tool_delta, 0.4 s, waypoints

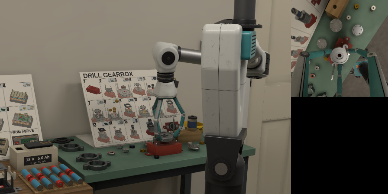R 85 430 1649, 3 99 13, 52 10 -85, 60, tips 0 -36 198, 31 18 199, -32 19 199. Base. Camera 500, 1 18 98, 100 -4 0

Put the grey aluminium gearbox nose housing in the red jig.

R503497503489488500485t500514498i479490495m520487495 B500500500
